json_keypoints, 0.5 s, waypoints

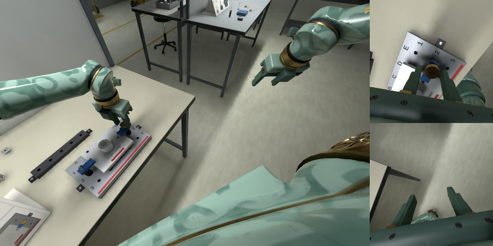R 374 -479 1071, 37 -14 -92, -39 -92 -1, 64. L 525 44 948, 1 1 -100, -67 -75 -2, 39. Base. Camera 123 -33 1390, 53 -26 -80, -44 -90 0
{"right": {"points": [330.4, -461.6, 1181.5, 391.0, -440.4, 1071.8, 358.0, -517.5, 1070.7]}, "left": {"points": [523.3, 42.2, 1068.0, 504.9, 21.9, 947.5, 544.1, 65.7, 948.5]}, "base": [0.0, 0.0, 0.000]}

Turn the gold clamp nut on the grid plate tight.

{"right": {"points": [330.5, -461.5, 1181.7, 391.1, -440.3, 1072.0, 358.2, -517.3, 1070.9]}, "left": {"points": [523.4, 42.6, 1068.1, 535.1, 16.7, 947.8, 514.5, 71.8, 948.3]}, "base": [0.1, -0.3, 0.000]}
